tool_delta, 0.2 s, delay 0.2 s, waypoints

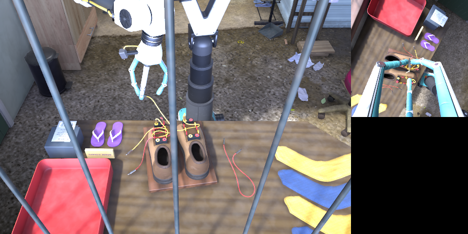R -123 681 756, -22 97 -3, 5 4 100, 39, tips 0 -8 200, 8 5 199, -52 30 200. Base. Camera 1835, -1 72 69, 100 2 0

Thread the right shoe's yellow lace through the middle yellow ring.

R395470485496499447486t500504499i495493497m500500500 B500500500
